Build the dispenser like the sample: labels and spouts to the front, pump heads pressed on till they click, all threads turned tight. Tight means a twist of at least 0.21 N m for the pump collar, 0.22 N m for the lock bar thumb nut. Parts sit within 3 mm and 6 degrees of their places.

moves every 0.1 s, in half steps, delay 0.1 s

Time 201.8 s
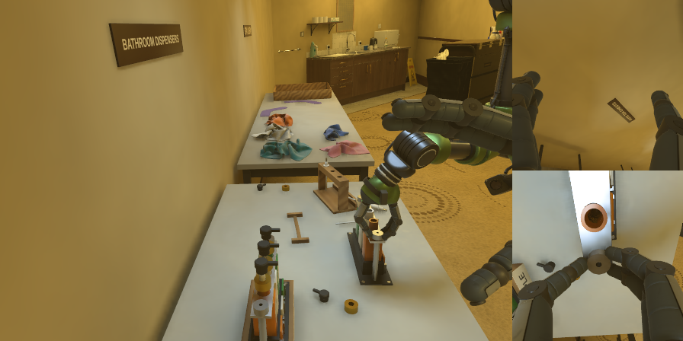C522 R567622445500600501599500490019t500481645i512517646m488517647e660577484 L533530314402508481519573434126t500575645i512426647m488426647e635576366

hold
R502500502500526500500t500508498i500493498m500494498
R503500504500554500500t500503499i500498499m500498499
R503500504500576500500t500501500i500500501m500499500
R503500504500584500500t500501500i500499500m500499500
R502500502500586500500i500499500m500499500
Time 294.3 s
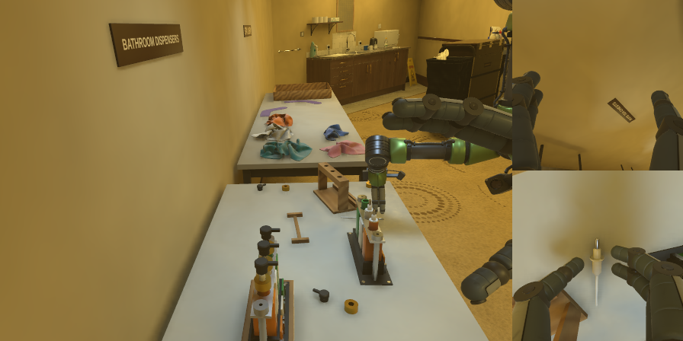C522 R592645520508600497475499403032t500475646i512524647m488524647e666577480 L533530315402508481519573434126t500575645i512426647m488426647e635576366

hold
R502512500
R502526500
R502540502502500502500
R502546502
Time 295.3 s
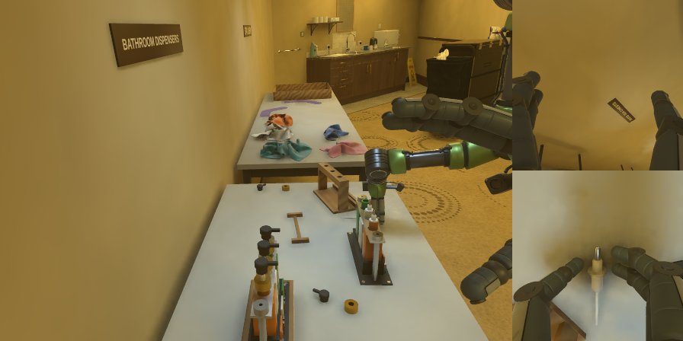C522 R593655520508600498475500403032t500475646i512524647m488524647e664577480 L533530315402508481519573434126t500575645i512426647m488426647e635576366

Rt500506500i500496500m500496500
Ri500495500m500495500
Rt500506500i500495500m500495500
Rt500506500i500495500m500495500
Rt500506500i500495500m500495500
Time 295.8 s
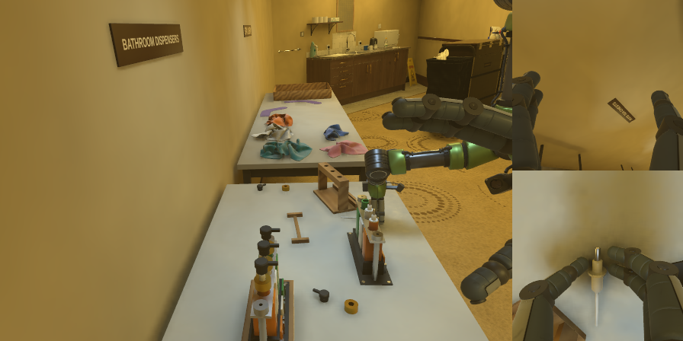C522 R593656520508600498475500403021t500481646i512519647m488519647e664577480 L533530315402508481519573434126t500575645i512426647m488426647e635576366

Rt500506500i500495500m500495500
Rt500506500i500495500m500495500
Rt500507500i500495500m500499500
Rt500503498i500499499m500498499
Rt500505497i500496498m500495498
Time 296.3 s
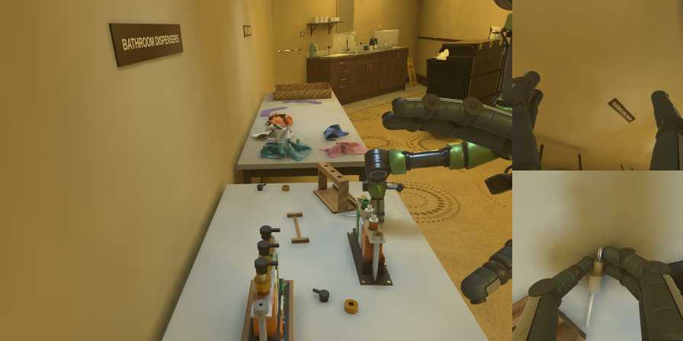C522 R593655520508600498475500403010t500488647i512515648m488516647e664577480 L533530315402508481519573434126t500575645i512426647m488426647e635576366

Rt500507496i500494497m500492497
Rm500493498
hold
hold
R502478502
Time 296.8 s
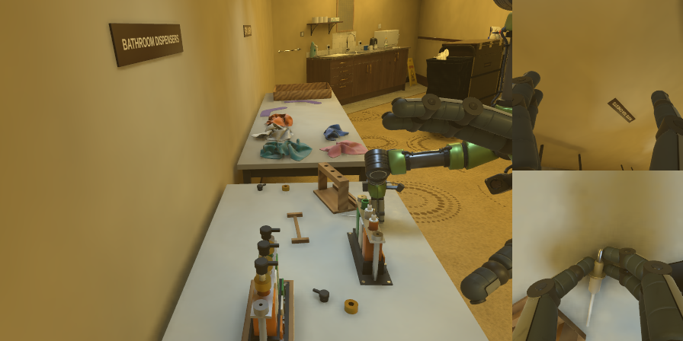C522 R593656520508600498475500403009t500488645i512514646m488515647e664577480 L533530315402508481519573434126t500575645i512426647m488426647e635576366

R502452502
R502414500
R502386500500502502500
R498370500506514515500
R494368501512528531500
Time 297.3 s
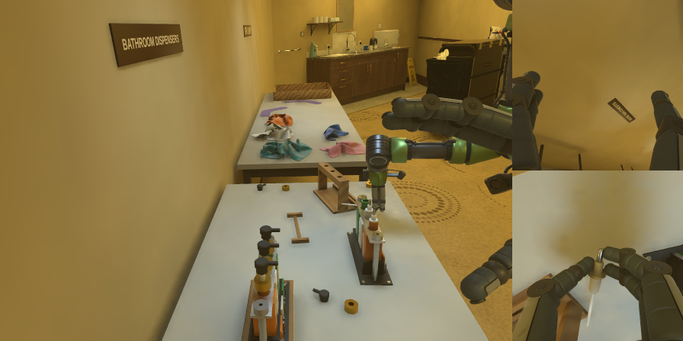C522 R593642520507600498474500403009t500488645i512514646m488515647e666577480 L533530315402508481519573434126t500575645i512426647m488426647e635576366

R484376500516540544500
R476386501517548550500
R464396505512554557500
R452404507506556560500
R442412506498560561500
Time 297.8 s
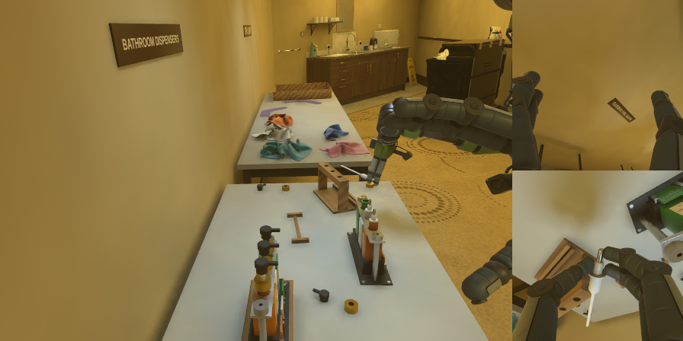C522 R587617520476596511447497415009t500488645i512514646m488515647e673576478 L533530314402508481519573434126t500575645i512426647m488426647e635576366

R436420505493560562500
R432426506484562559500
R428432506478560558500
R426438504472558557500
R424444503468556557500
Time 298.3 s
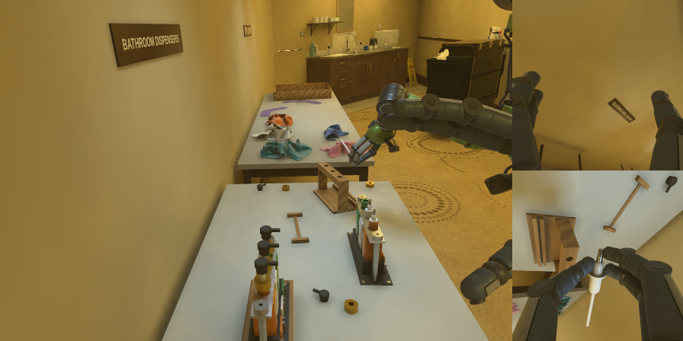C522 R572601522445581522424464446009t500488645i512514646m488515647e670576479 L533530315402508481519573434126t500575645i512426647m488426647e635576366

R423450501461554556500
R421452499457554556500
R421454497453550555500
R420456493451548555500
R419456487447544554500
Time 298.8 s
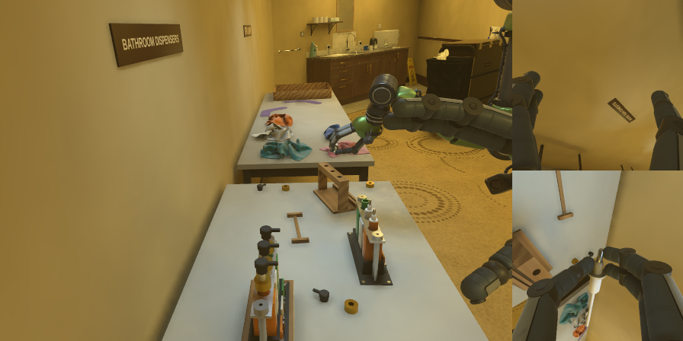C522 R555591522426561528434425490009t500488645i512514646m488515647e661577481 L533530315402508481519573434126t500575645i512426647m488426647e635576366

R421458483445542554500
R424458474443538554500
R429458466443536554500
R447460451443530552500
R467462440442526551500
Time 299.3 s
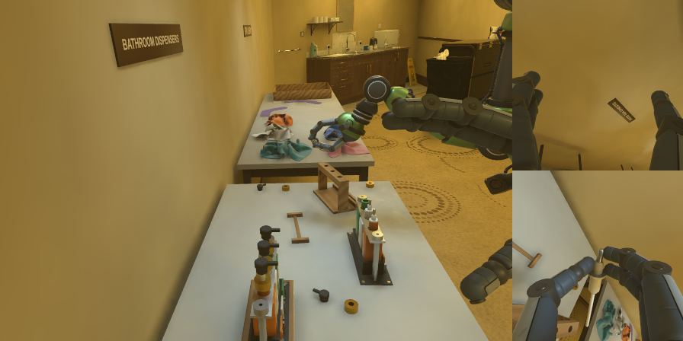C522 R538582518415541532471412536009t500488645i512514646m488515647e656577483 L533530315402508481519573434126t500575645i512426647m488426647e635576366

R502468429442524551500
R533476421440522551500
R563486418437520553500
R586492421435516554500
R605500427433514554500
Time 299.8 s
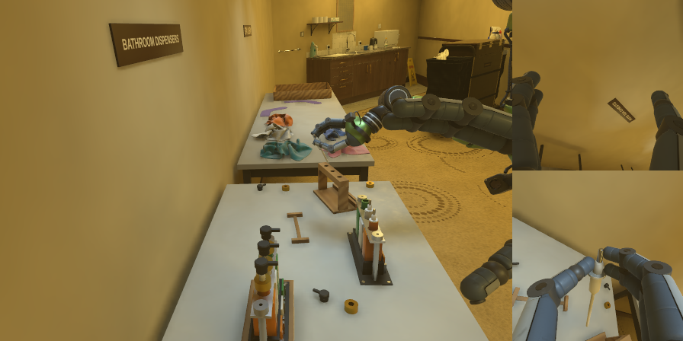C522 R540576502408522534510431572009t500488645i512514646m488515647e671576479 L533530314402508481519573434126t500575645i512426647m488426647e635576366

R616506433435510552500
R615512443442508547500
R609516454453506537500
R594522467464504529500
R579526475473504522500
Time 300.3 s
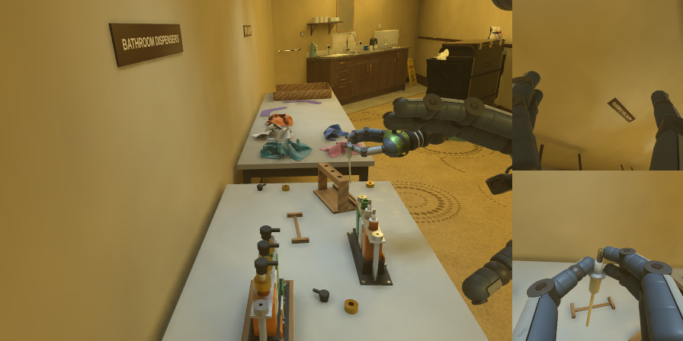C522 R562577489406505534531473591009t500488645i512514646m488515647e703565477 L533530314402508481519573434126t500575645i512426647m488426647e635576366

R560530481480502515500
R545532488485502510500
R529534494489500508500t500505498m500493497
R518534497
R510524499497500505500
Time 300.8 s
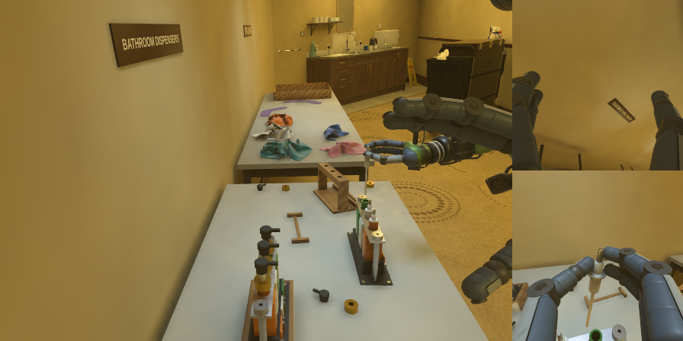C522 R573584485406501535534488593009t500488646i512514646m488514647e714558482 L533530315402508481519573434126t500575645i512426647m488426647e635576366

hold
hold
hold
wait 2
R500502500504500499500
R500504500510500497500
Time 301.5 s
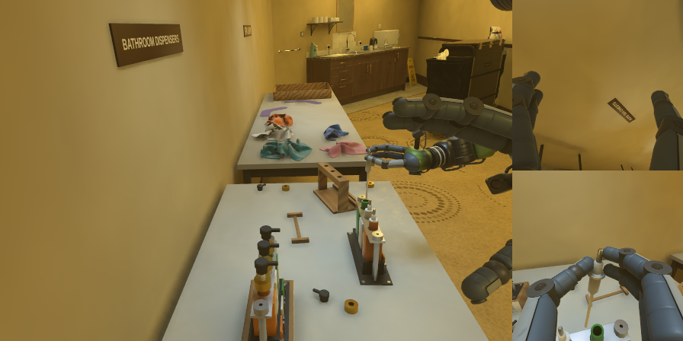C522 R573586485406500535535489593009t500488646i512514646m488514646e714558483 L533530315402508481519573434126t500575645i512426647m488426647e635576366

R500508502515500494500
R500510502519500493500
R500510502519500493500
R500512502518500496500
R500524502
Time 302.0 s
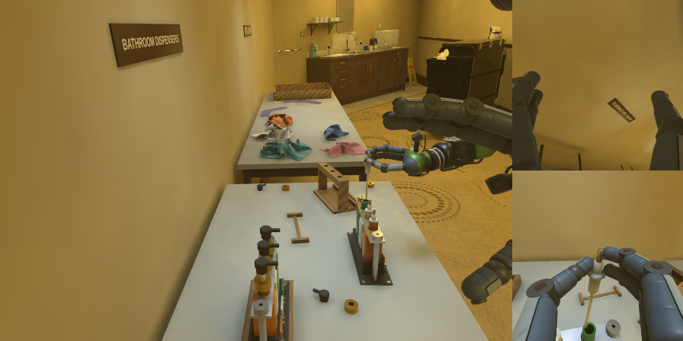C522 R573588485406500535534478591009t500488646i512514646m488514646e714558483 L533530314402508481519573434126t500575645i512426647m488426647e635576366

R500542502
R500558502
R502570502
R502576502
R502576500
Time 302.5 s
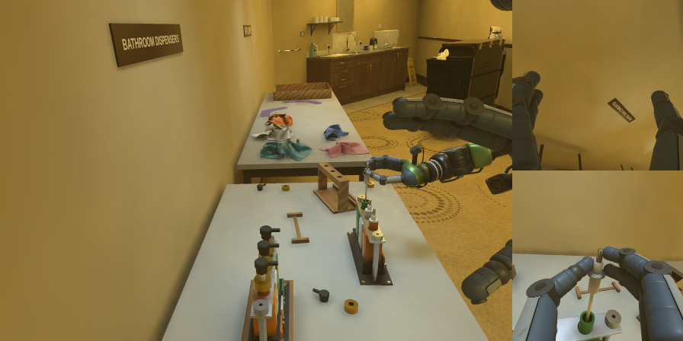C522 R573598485406499535534474590009t500488646i512514646m488514646e711560483 L533530314402508481519573434126t500575645i512426647m488426647e635576366

R502568500
R502558500
R502542500
R502530502
R502522500
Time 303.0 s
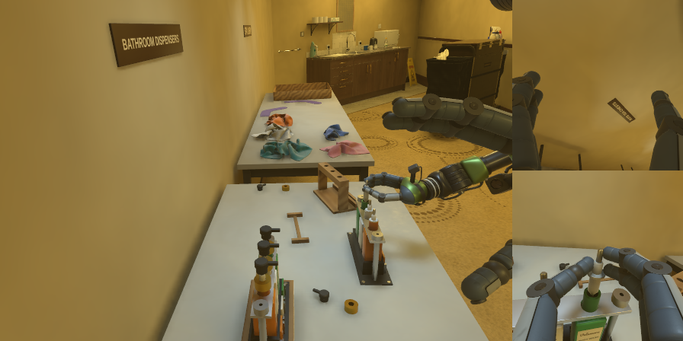C522 R573610485406499535534474590009t500488646i512514646m488514646e706563483 L533530315402508481519573434126t500575645i512426647m488426647e635576366

R502520500
R502520500
R502520502
R502518502
R502518500
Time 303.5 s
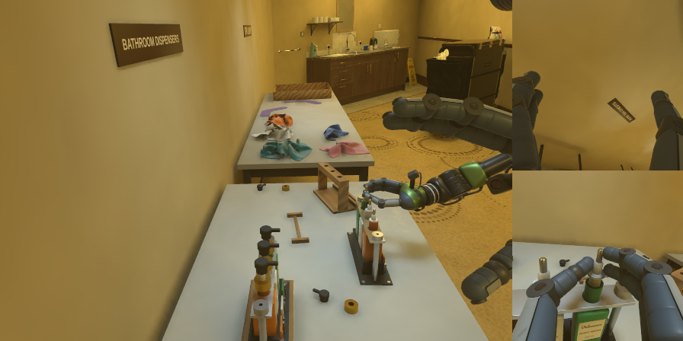C522 R573615485406499535534474591009t500488646i512514646m488514646e704565483 L533530314402508481519573434126t500575645i512426647m488426647e635576366

R502516500
R502516500
hold
R500506500
hold
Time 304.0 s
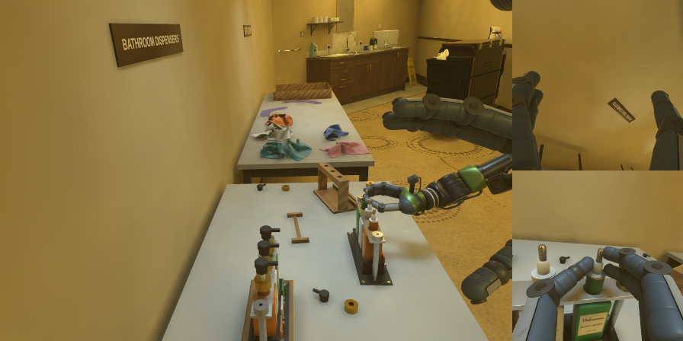C522 R573618485406499535534474591009t500488646i512514646m488514646e703565483 L533530314402508481519573434126t500575645i512426647m488426647e635576366

hold
hold
Rt500505499i500496499m500496499
Rt500502500i500499500m500499500
Rt500499500i500501500m500501500
Rt500498500i500502500m500502500
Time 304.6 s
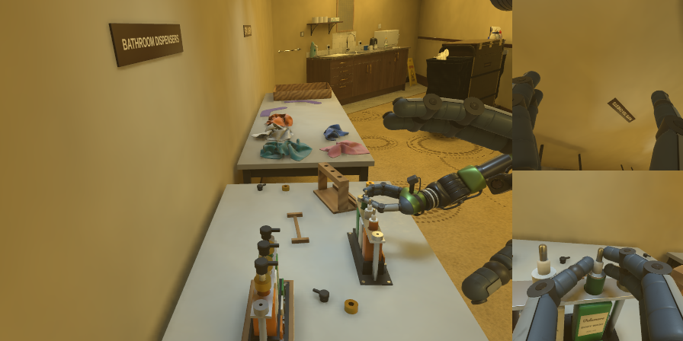C522 R573618485406499535534474591010t500487646i512515647m488515647e702566483 L533530314402508481519573434126t500575645i512426647m488426647e635576366

Rt500496499i500503499m500503499
R502500502t500495500i500504500m500504500
Rt500488500i500507500m500508500
Ri500505500m500506500
Rt500495499m500503500
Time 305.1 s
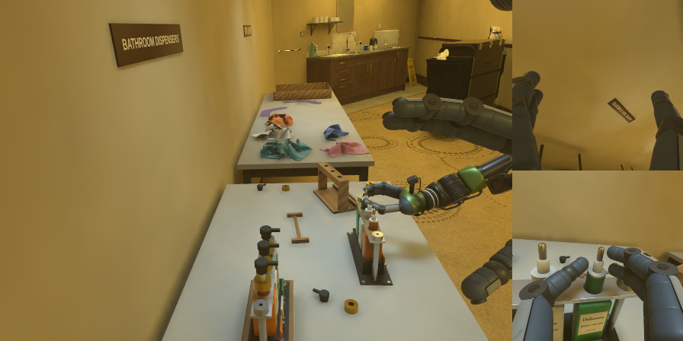C522 R573618485406499535534474591026t500478646i512521646m488521647e702566483 L533530314402508481519573434126t500575645i512426647m488426647e635576366

hold
R502496500t500501500
R502478500
R500458500t500495500i500505500m500505500
R496436503503500504500t500492500i500509500m500509500
R488422504505500507500
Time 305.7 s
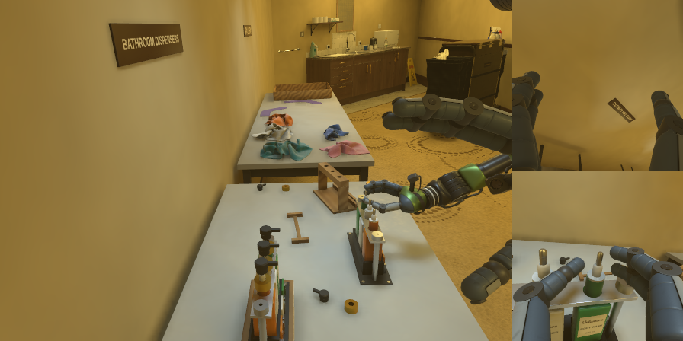C522 R573614485406499535534474591035t500473645i512525646m488525647e705564483 L533530315402508481519573434126t500575645i512426647m488426647e635576366

R477406505512498514500
R464394505519496520500
R453378509528496526500t500499500
R447368509537494531500
R443362514545494536500
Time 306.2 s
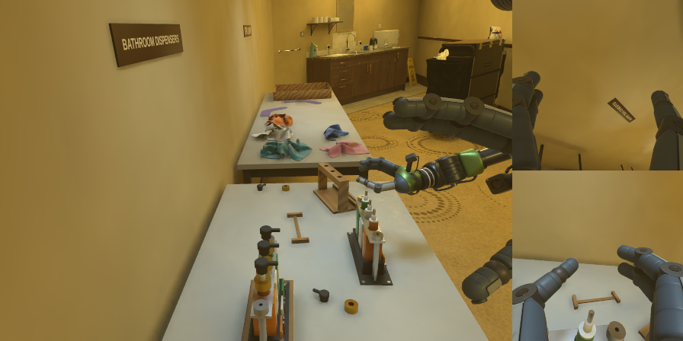C522 R568596486406487533535469588046t500468645i512531646m488532647e705564481 L533530314402508481519573434126t500575645i512426647m488426647e635576366

R444360516554494537500
R446366518566494535500
R446374520573494530500
R449396523580496523500
R450420529585498516500
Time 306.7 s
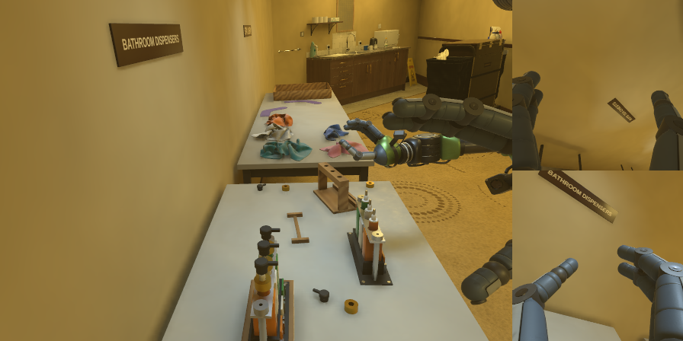C522 R556568489412455516541445573047t500468645i512531646m488532647e695569474 L533530314402508481519573434126t500575645i512426647m488426647e635576366

R451450537586500506500
R450476549587502498500
R452506563585504488500
R455530579584506478500
R461552596578508469500
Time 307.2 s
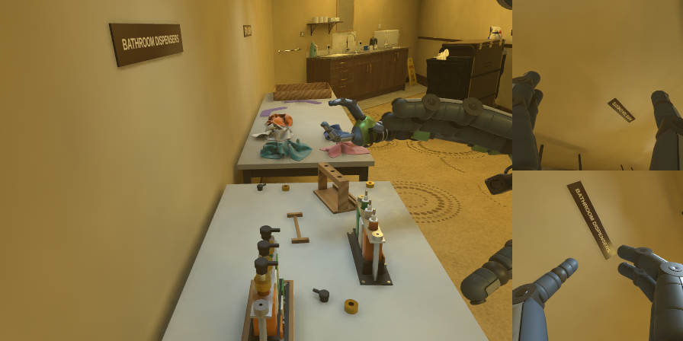C522 R545557496414452485543415529047t500468645i512531646m488532647e679574472 L533530314402508481519573434126t500575645i512426647m488426647e635576366

R467566610573508461500
R479578620565510457500
R489582625558512453500
R502586627550512453500
R512584626544514451500
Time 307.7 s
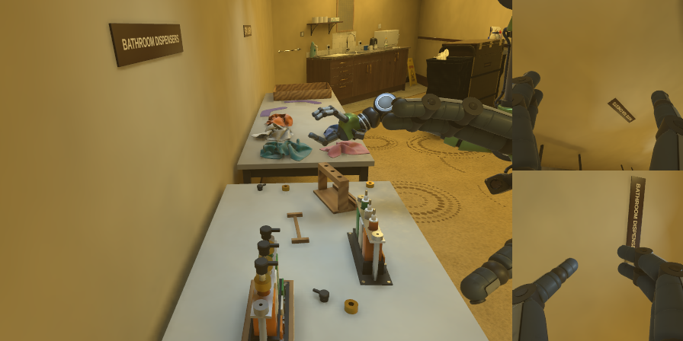C522 R539572518404487473518404480047t500468645i512531646m488532647e663577478 L533530315402508481519573434126t500575645i512426647m488426647e635576366

R522584626537514450500
R531582623531514449500
R541582621527514448500
R551580618523514446500
R559578617521516447500
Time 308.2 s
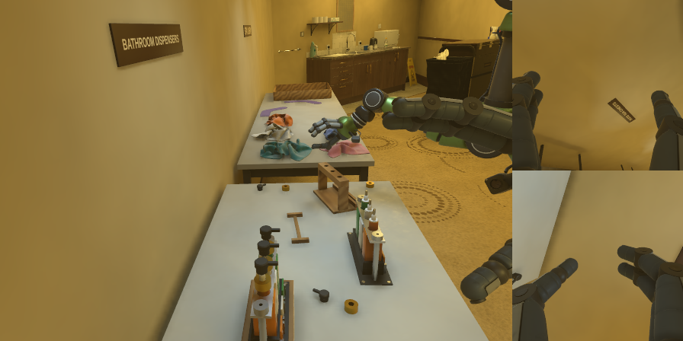C522 R543590543405527483482412455047t500468645i512531646m488532647e654577486 L533530315402508481519573434126t500575645i512426647m488426647e635576366

R566574612517516445500
R576572608513516446500
R583570603510516444500
R593568598508518442500
R600566593506518441500
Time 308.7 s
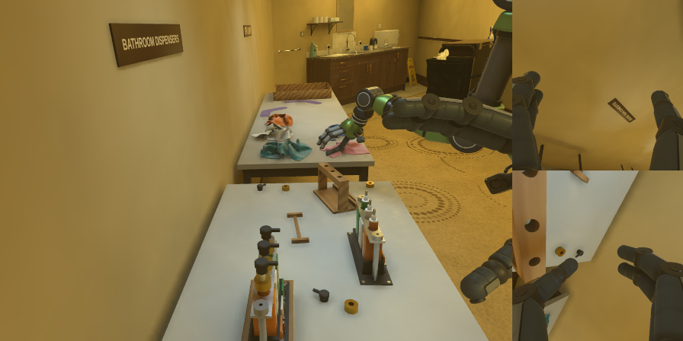C522 R558607567422562497447431451047t500468645i512531646m488532647e647576495 L533530315402508481519573434126t500575645i512426647m488426647e635576366

R607562586502518441500
R614560579500520439500
R619558570495520438500
R626556561493520436500
R626552551491520435500
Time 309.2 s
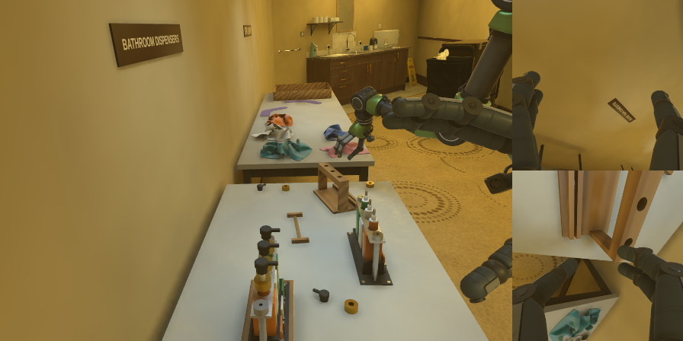C522 R581621585454589506418460459047t500468645i512531646m488532647e642573504 L533530315402508481519572434126t500575645i512426647m488426647e635576366

R625552541489520437500
R607550525490516445500
R583552515492512457500
R551562505494506473500
R524572501
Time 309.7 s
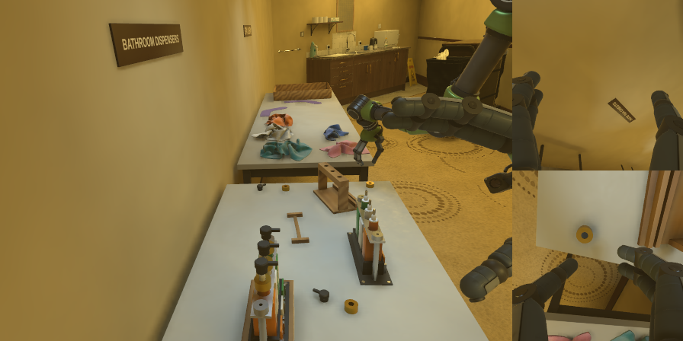C522 R605632592494600501404494472047t500468645i512531646m488532647e638570514 L533530315402508481519572434126t500575645i512426647m488426647e635576366

R510574497
R504566497
R502544498
hold
hold
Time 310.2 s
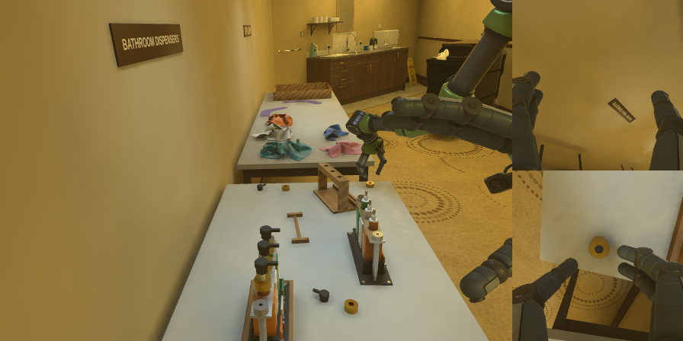C522 R608646592500600500404500473047t500468645i512531646m488532647e636568517 L533530315402508481519572434126t500575645i512426647m488426647e635576366

hold
hold
hold
R500518498t500503500i500497500m500496500
R500536498i500498500m500497500
R500548498t500503500i500497500m500497500
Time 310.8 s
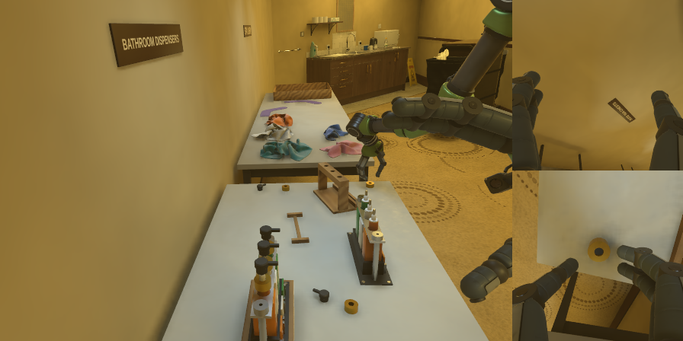C522 R608648592500600500404500473044t500469645i512530646m488530647e636568517 L533530315402508481519572434126t500575645i512426647m488426647e635576366

R500544498t500504499i500497499m500497499
R502530498t500509498i500493499m500493499
R502516498t500499500i500500501m500499500
R502504500502500500500t500497501m500502501
Rt500502501i500498501m500497501
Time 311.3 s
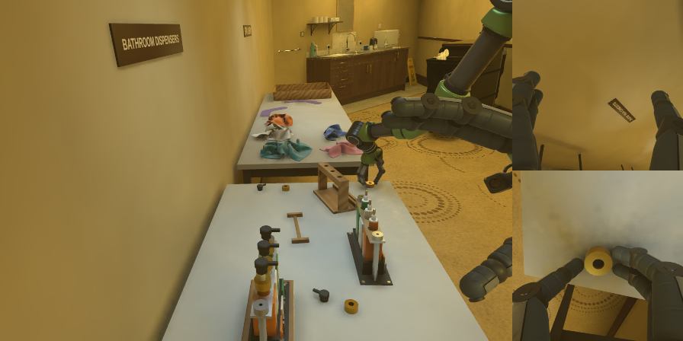C522 R608656592500600500404500473035t500474645i512526646m488526646e634566520 L533530315402508481519572434126t500575645i512426647m488426647e635576366

Rt500504500i500495500
Rt500505500i500494500m500495500
Rt500505500i500494500m500494500
Ri500494500m500494500
Rt500499500i500499500m500494500
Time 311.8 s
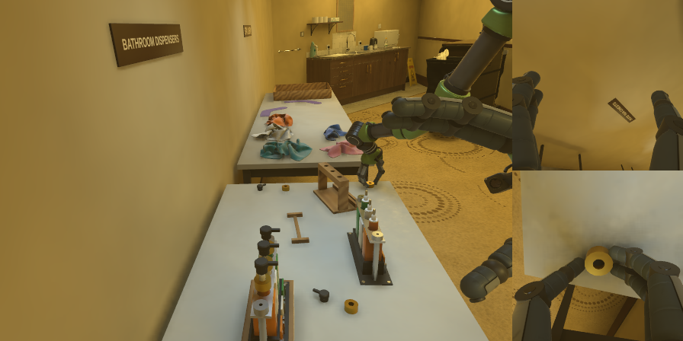C522 R608656592500600500404500473026t500478646i512521647m488521647e634566520 L533530315402508481519572434126t500575645i512426647m488426647e635576366

Rt500504498i500496498m500497498
Rt500510496i500493497m500494497
Rt500515495i500490497m500492497
Ri500491497
Rt500512496m500491497
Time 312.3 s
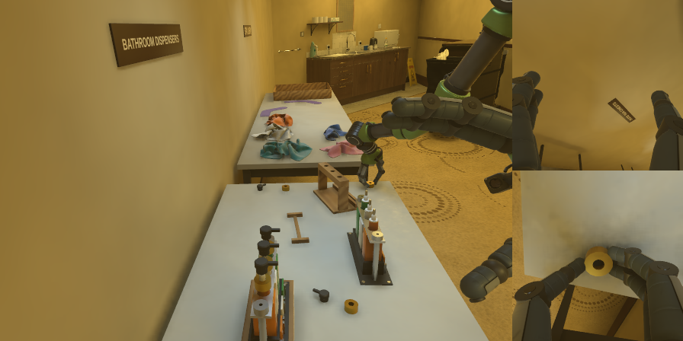C522 R608656592500600500404500473024t500479644i512520647m488520646e634566520 L533530315402508481519572434126t500575645i512426647m488426647e635576366

Ri500490497
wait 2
R502480498
R502458498500496500500
R501424496500486500500
R501396492500476500500
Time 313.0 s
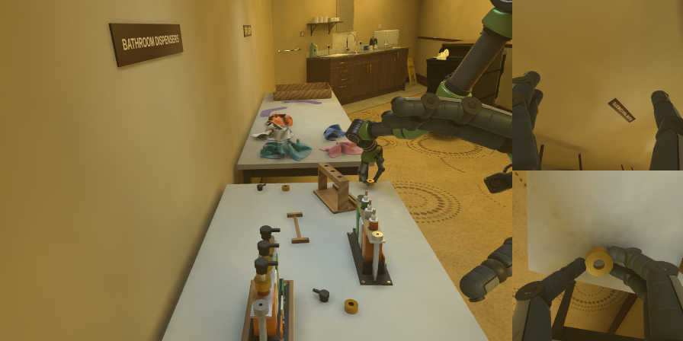C522 R608652592500600500404500472024t500479644i512520647m488520647e634567519 L533530315402508481519572434126t500575645i512426647m488426647e635576366

R497372480500464500500
R493360465500454500500
R488360441500446500500
R481368420500438500500
R476386398500430498500
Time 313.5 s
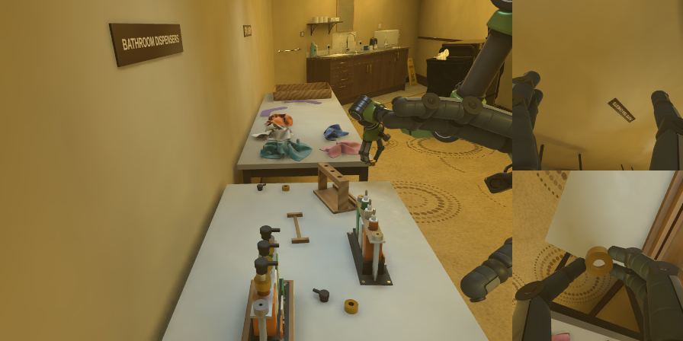C522 R606626586500600501416500446024t500479644i512520647m488520646e640572507 L533530315402508481519572434126t500575645i512426647m488426647e635576366

R471404383500424498500
R467422369498420498500
R464436362498416500500
R464448358498414500500
R464456358498412500500
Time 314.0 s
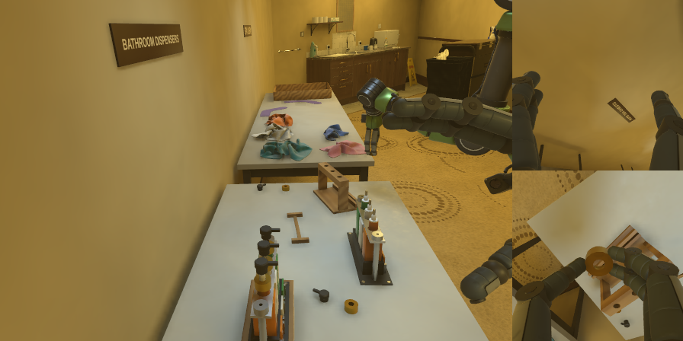C522 R598607559500600501461501408024t500479644i512520647m488520646e652577487 L533530315402508481519573434126t500575645i512426647m488426647e635576366

R464462358498412500500
R464468360498412500500
R464474358498412500500
R462476358498412500500
R462478356498412500500
